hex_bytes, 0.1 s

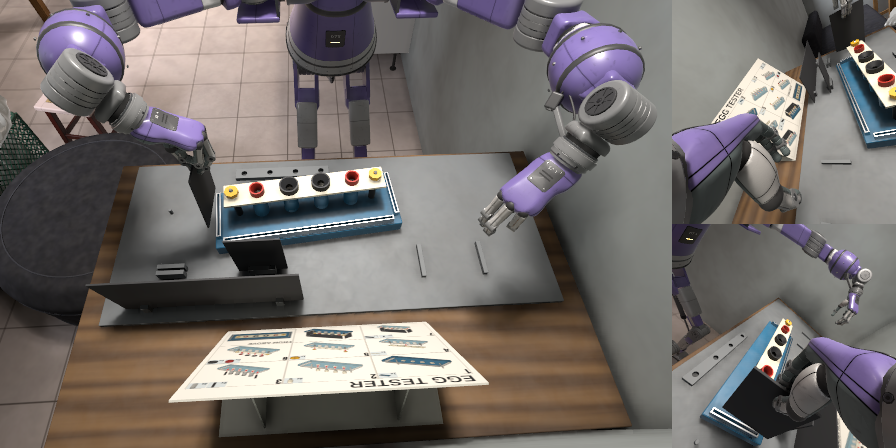R -257 558 444, 1 100 -8, 99 0 11, 0, tips 15 37 124, 24 52 125, 7 51 125, -10 42 56. L 299 562 337, 0 100 0, 81 0 58, 47, tips 15 -16 124, 24 -78 126, 6 -78 126, -10 -40 66. Base. Camera 797, 1 87 49, 100 -1 0

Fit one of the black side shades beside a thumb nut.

80D80E8187F37F17DCFFF800800800800800800800800800800800800800800800800800800832800800800800800800800800800800800800800800800
